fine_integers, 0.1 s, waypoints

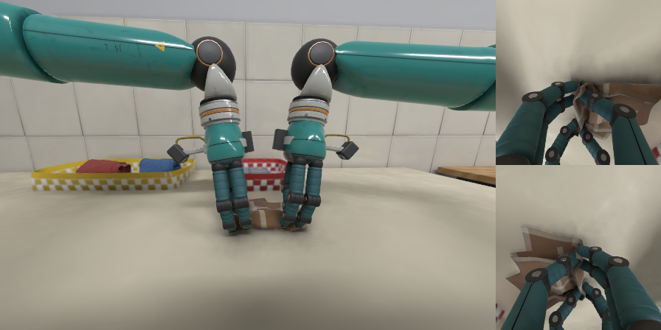R 425 -87 800, -15 15 -98, -99 1 16, 0, tips 0 -7 146, 12 5 147, -12 6 148. L 422 -2 798, -15 -16 -98, 99 -1 -15, 0, tips 0 8 143, 12 -8 145, -12 -8 145. Base. Head -3 12. Camera 185 -5 936, 98 -5 -21, -5 -100 0
42454,-8652,80049,21850,-22261,-3424,0,0,-726,14596,1151,502,14668,-1152,566,14752,42197,-167,79782,21998,22116,-3459,0,0,780,14269,1152,-813,14464,-1152,-802,14507,0,0,0,-505,2103

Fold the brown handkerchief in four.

42339,-8773,79876,21837,-22239,-3422,144,0,745,13888,1151,-549,14185,-1152,-703,14188,42197,-167,80382,22006,22128,-3464,1852,0,2125,14590,1151,-2012,14670,-1152,-1990,14719,-12,-40,2,-493,2136
